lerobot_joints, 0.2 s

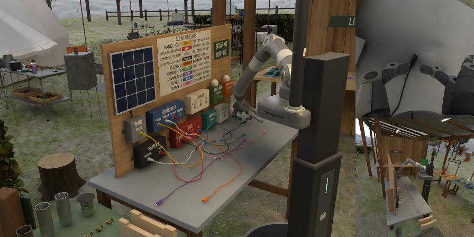R joints 36 68 25 89 102 -44 25, 661 -279 30, 17 -40 -90, -80 -59 10, 24, tips 0 -25 158, 30 122 159, 0 22 160, -30 124 157. Torso joints 897. Base. Camera -923 1364 851, 78 -53 -33, -57 -82 -4
{"j1.pos": 35.7, "j2.pos": 68.4, "j3.pos": 25.5, "j4.pos": 88.6, "j5.pos": 102.1, "j6.pos": -44.4, "j7.pos": 24.6, "grip.pos": 16, "thumb_x.pos": 0.0, "thumb_y.pos": -24.7, "thumb_z.pos": 157.7, "index_x.pos": 30.3, "index_y.pos": 122.2, "index_z.pos": 159.3, "middle_x.pos": 0.0, "middle_y.pos": 22.3, "middle_z.pos": 160.0, "ring_x.pos": -30.3, "ring_y.pos": 124.4, "ring_z.pos": 156.8, "t1.pos": 896.5, "forward.pos": 0.0, "left.pos": 0.0, "turn_left.pos": 0.0}

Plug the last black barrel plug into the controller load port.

{"j1.pos": 34.9, "j2.pos": 70.1, "j3.pos": 24.5, "j4.pos": 87.3, "j5.pos": 100.7, "j6.pos": -43.9, "j7.pos": 26.5, "grip.pos": 16, "thumb_x.pos": 0.0, "thumb_y.pos": -24.6, "thumb_z.pos": 157.7, "index_x.pos": 30.3, "index_y.pos": 125.8, "index_z.pos": 155.7, "middle_x.pos": 0.0, "middle_y.pos": 22.6, "middle_z.pos": 160.5, "ring_x.pos": -30.3, "ring_y.pos": 124.4, "ring_z.pos": 156.7, "t1.pos": 896.5, "forward.pos": 0.0, "left.pos": 0.0, "turn_left.pos": 0.0}
